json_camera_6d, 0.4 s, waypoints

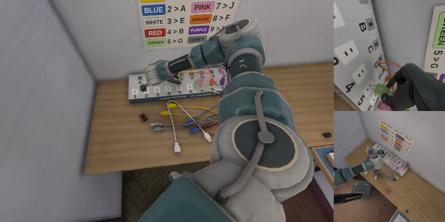R 60 -162 801, 70 30 65, -14 -83 54, 6, tips 17 31 124, 16 58 125, 7 45 62, -10 43 56, -22 42 50. Base. Head -45 57. Camera 694, 0 -54 -84
{"arm": {"position": [0.060, -0.162, 0.801], "rotation": [-0.700, 0.465, 0.542, -0.136, -0.832, 0.538], "gripper": 0.006, "thumb": [0.017, 0.031, 0.124], "index": [0.016, 0.058, 0.125], "middle": [0.007, 0.045, 0.062], "ring": [-0.010, 0.043, 0.056], "little": [-0.022, 0.042, 0.050]}, "base": [0.000, 0.000, 0.000], "head": [-0.783, 1.001]}

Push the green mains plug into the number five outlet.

{"arm": {"position": [0.062, -0.162, 0.800], "rotation": [-0.700, 0.465, 0.542, -0.136, -0.832, 0.538], "gripper": 0.000, "thumb": [0.018, 0.042, 0.121], "index": [0.017, 0.046, 0.121], "middle": [0.007, 0.045, 0.062], "ring": [-0.011, 0.044, 0.055], "little": [-0.021, 0.041, 0.051]}, "base": [0.000, 0.000, 0.000], "head": [-0.782, 1.001]}
